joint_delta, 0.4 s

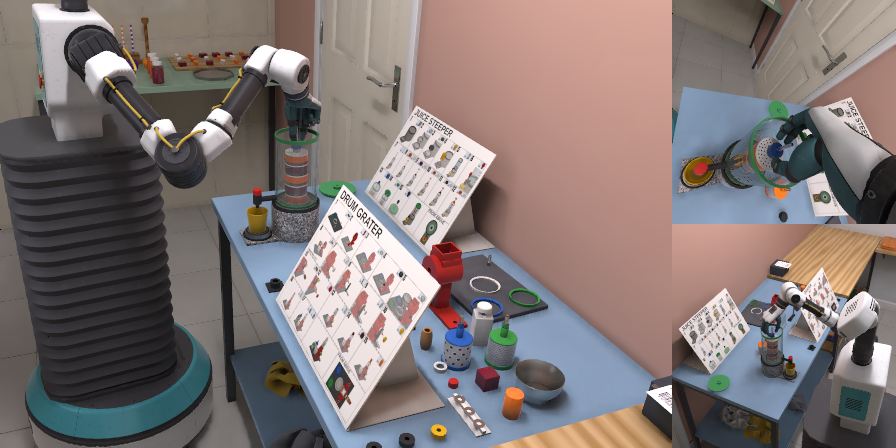R joints 28 54 116 82 -93 -18, 455 -327 269, 0 0 -100, 65 76 0, 28, tips 15 25 124, 24 68 126, 6 68 125, -10 40 66, -22 39 59. Torso joints 331. Base. Camera -179 -1769 822, 41 79 -45, 89 -45 4

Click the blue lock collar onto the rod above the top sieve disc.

R484497499491512491499t500500500i500500500m500500500r500500500l501500500 B500500500
